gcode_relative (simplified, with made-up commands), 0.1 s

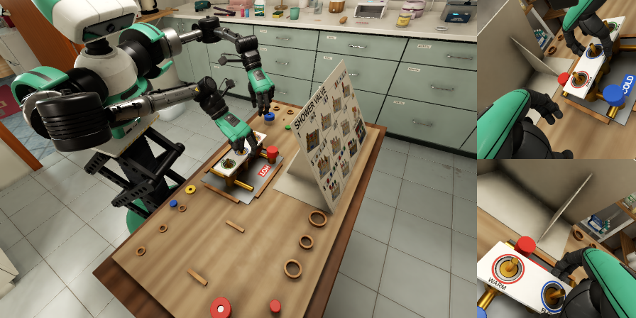R 519 -25 108, 0 2 -100, 97 -26 0, 54, tips 15 11 125, 23 81 126, 7 81 125, -10 42 58, -22 41 52. L 517 170 142, 0 0 -100, -70 71 0, 46, tips 15 -16 125, 24 -77 125, 6 -77 126, -10 -41 66, -21 -39 59. Base. Camera 738 -545 604, -30 66 -69, 94 34 -8

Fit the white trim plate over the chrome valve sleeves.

T1 G91 G1 X0.1 Y0.1 Z-4.9 A0.0 B0.0 C0.0 S39.2
T2 G91 G1 X0.0 Y0.0 Z0.0 A0.0 B0.0 C0.0 S45.7
